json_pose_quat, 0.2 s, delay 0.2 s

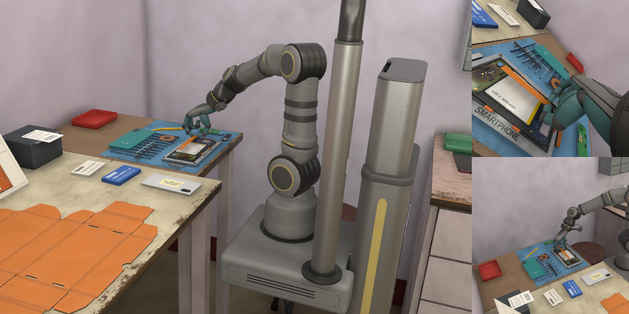R 406 -171 31, 3 7 -100, 100 0 3, 2, tips 15 29 90, 16 48 92, 6 38 53. Base. Camera -214 1134 581, 32 -86 -39, -93 -36 3
{"arm": {"position": [0.406, -0.171, 0.031], "rotation": [0.012, -0.705, -0.708, -0.036], "gripper": 0.002, "thumb": [0.015, 0.029, 0.090], "index": [0.016, 0.048, 0.092], "middle": [0.006, 0.038, 0.053]}, "base": [0.000, 0.000, 0.000]}

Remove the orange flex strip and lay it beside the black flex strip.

{"arm": {"position": [0.434, -0.158, 0.036], "rotation": [0.015, -0.705, -0.708, -0.039], "gripper": 0.000, "thumb": [0.015, 0.032, 0.088], "index": [0.017, 0.044, 0.090]}}
